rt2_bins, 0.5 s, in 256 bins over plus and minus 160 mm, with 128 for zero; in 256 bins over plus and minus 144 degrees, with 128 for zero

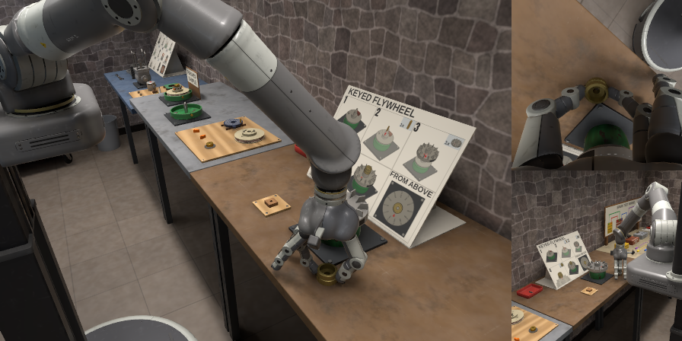R 509 -409 31, 0 0 -100, -58 82 0, 35, tips 0 -30 175, 30 103 173, 0 28 177, -30 99 174. Base. Camera 135 -928 606, 35 81 -47, 90 -43 -6

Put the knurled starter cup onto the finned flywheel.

0 132 133 211 128 128 129 221 128 128 128 128 127 128 128 128 128 128 125 129 128 128 128
